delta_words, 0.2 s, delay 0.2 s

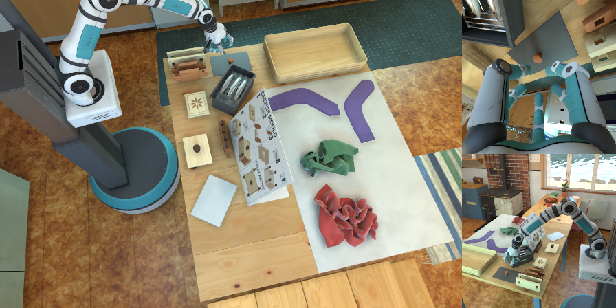R -25 1095 1032, 31 93 18, -23 -11 97, 50, tips 0 -36 147, 30 -10 147, 19 26 147, -19 26 147, -31 -10 147. Base. Camera 1252, 2 92 38, 100 -2 0

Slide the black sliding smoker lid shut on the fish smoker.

R right 7 down 5 away 3 tipnear 1 tipleft 3 close 5t500503500i497501499m499498499r501498499l503501499 B500500500
